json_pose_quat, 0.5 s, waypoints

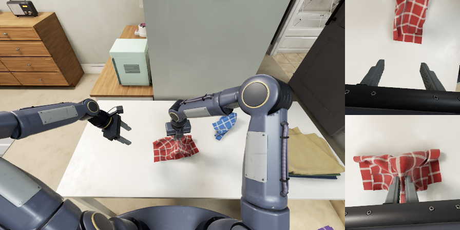R 491 -22 901, 8 2 -100, 18 -98 0, 10. L 463 207 963, 8 -49 -87, -99 -17 0, 69. Base. Head 0 49. Camera 52 1 1577, 66 0 -75, 0 -100 0
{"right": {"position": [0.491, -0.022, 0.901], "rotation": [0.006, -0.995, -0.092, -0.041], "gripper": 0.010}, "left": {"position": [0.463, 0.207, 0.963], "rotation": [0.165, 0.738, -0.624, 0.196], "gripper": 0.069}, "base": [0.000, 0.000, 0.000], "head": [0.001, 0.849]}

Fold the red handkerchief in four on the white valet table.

{"right": {"position": [0.487, -0.027, 0.951], "rotation": [0.005, -0.997, -0.067, -0.041], "gripper": 0.005}, "left": {"position": [0.464, 0.207, 0.963]}}
